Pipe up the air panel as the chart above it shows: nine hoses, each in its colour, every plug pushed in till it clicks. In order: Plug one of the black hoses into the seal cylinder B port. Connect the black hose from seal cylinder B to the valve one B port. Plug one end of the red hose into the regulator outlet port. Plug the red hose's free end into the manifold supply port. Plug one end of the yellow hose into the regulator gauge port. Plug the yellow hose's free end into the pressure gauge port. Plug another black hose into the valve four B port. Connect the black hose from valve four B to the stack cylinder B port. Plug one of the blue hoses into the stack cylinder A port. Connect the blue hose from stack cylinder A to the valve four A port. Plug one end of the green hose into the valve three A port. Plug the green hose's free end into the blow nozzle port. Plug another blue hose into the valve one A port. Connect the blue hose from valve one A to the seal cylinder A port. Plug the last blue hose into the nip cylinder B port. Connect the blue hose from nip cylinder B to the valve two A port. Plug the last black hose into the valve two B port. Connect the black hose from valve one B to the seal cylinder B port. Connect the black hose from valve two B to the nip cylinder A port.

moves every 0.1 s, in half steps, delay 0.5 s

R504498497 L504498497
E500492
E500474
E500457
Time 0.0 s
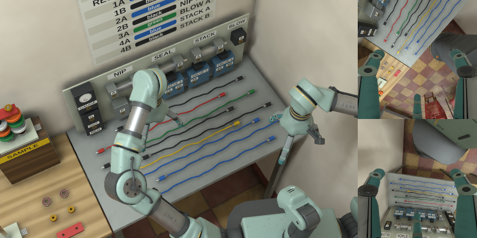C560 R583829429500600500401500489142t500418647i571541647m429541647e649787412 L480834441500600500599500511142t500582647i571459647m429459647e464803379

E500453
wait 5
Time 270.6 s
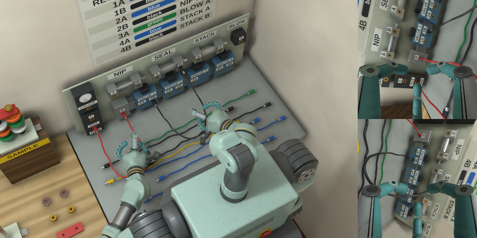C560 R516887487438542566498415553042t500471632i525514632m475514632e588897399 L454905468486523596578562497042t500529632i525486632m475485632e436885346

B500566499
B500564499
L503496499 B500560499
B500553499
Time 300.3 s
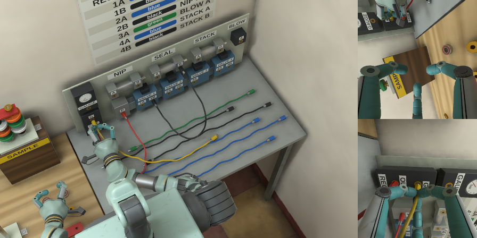C560 R419909484455502589541412523005t500489634i508505632m490505633e508887409 L389905418481543588542585468042t500528632i526485633m475486633e419896300

R490490528e481484524 L500498500
R489490530e479484523
R489488535e477484522
R486488536e476484519 L499500502500498500500
R487490534e479486518
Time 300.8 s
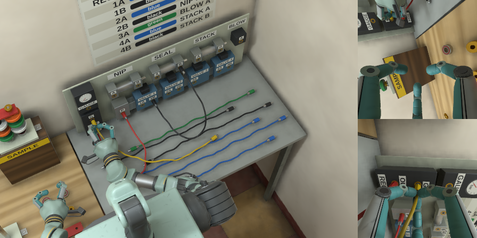C560 R418909485455503589541412523005t500489634i508505632m490505633e508886409 L389905417481543588542585468042t500528632i526485633m475486633e419896300

hold
hold
hold
hold
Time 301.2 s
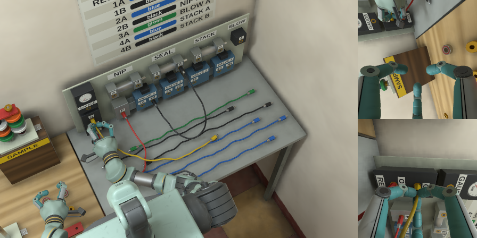C560 R418908486455503589540412523006t500489633i509505632m489505633e506885411 L389904417481542588542585468042t500528632i526485633m475486633e419896300

R498494512
R504498497
R505498496
R505498496t500517487i479488480
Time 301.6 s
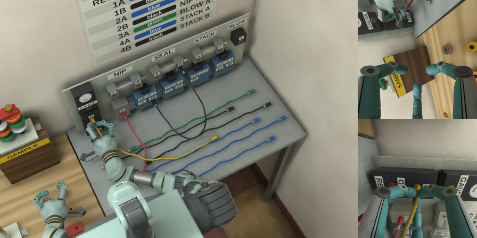C560 R417908487455503589540412523006t500489632i509505632m489505633e506885412 L389904417480542588542585469042t500528632i526485633m475486633e420896300

Rt500509492i487492487m515492487
Rt500495498i503502496m499501496
Rt500484500i515509499m487508499
Rt500481502i517510501m484510500
R503498495i516509503m485509502
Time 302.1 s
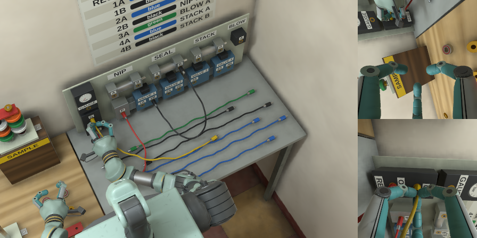C560 R417909487455503589541412523006t500489633i509505633m489505633e506885411 L389905418480543588542585469042t500528632i526485633m475486633e420896300

Rt500494500i507504501m493504501
Rt500499499m498501500
hold
hold
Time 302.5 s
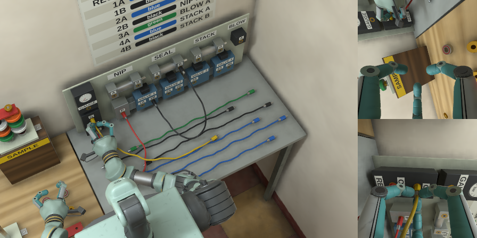C560 R417909487455503589541412523020t500480632i515509631m485508631e507885411 L389905418480543588542585469042t500528632i526485633m475486633e420896300

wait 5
R505498496
R508498489
R514496478
R520494465
R529490450
R536486435498498499500e553520471
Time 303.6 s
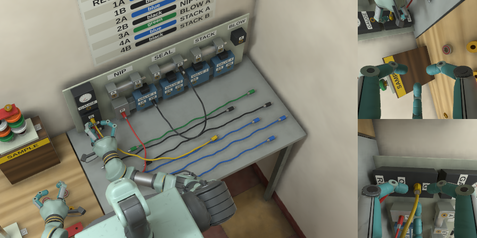C560 R418909487455503589541412523042t500471633i525515632m475514632e507886410 L389905418480542588542585469042t500528632i526485633m475486633e420896300

R546478425495494497500e575518474
R555474420492488494500e592512480
R560470421487482491500e607504490
R563468422484476487500e614494501
